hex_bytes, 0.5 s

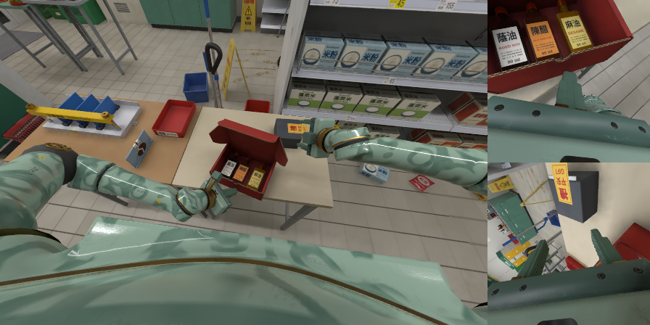R 205 437 375, -20 65 73, -1 74 -67, 70. L -38 582 216, 57 70 42, 59 1 -81, 0. Base. Camera 1451, 0 86 51, 100 0 0

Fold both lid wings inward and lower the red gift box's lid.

8037FF7FC8008008005DF9577E49548077F67FAFFF800800800
